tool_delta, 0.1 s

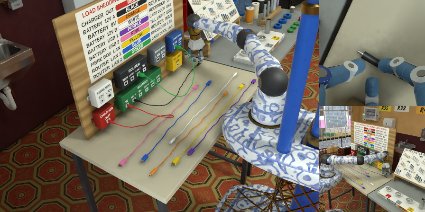R 149 937 1678, 9 99 14, -56 17 -81, 20, tips 0 -18 147, 16 9 147, -15 9 147. Base. Camera 975, -5 60 80, 100 8 0

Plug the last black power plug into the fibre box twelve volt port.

R502501505500500500501t500500500i500500500m500500500
